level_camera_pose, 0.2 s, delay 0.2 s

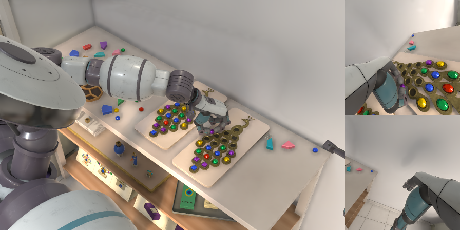R 451 820 581, 0 100 0, 77 0 63, 119, tips 21 -14 152, 30 130 154, 6 130 155. L 131 1070 1031, 0 100 0, -95 0 -31, 3, tips 24 -40 133, 27 -72 136, 9 -55 91. Base. Camera 1083, -1 69 72, 100 1 0
R613705395500600500577500563119t500500500i500500500m500500500 L533768508500600500405500469003t500500500i500500500m500500500 B500500500

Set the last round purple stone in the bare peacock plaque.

L533765508500600500405500469000t501495498i501503498m500500495
